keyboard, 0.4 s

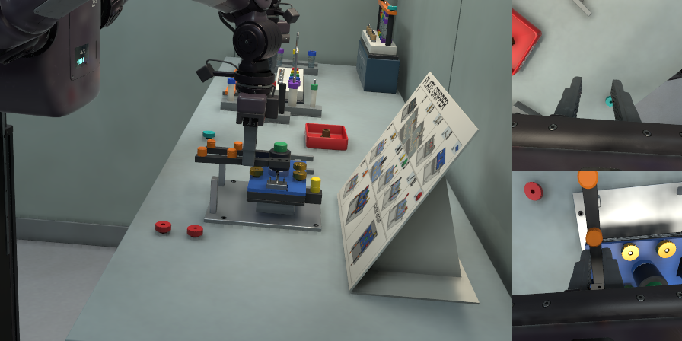R 14 408 1298, -1 100 0, 6 0 100, 13. L 35 343 1728, 0 100 0, -83 0 -56, 36. Base. Camera 525, 2 32 95, 100 -6 0

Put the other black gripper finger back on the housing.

R> f1 s1 x13
